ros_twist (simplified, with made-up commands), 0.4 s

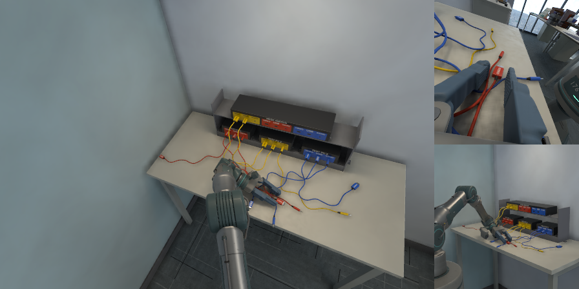R 590 85 19, -15 -92 -35, -99 16 0, 33. Base. Camera 151 27 945, 54 34 -77, 38 -91 -13

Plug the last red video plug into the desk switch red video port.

twist: {linear: {x: 0.001, y: -0.005, z: -0.002}, angular: {x: 0.00, y: 0.00, z: 0.00}}
gripper: {position: 0.000}
cmd_vel: {linear: {x: 0.000, y: 0.000}, angular: {z: 0.000}}
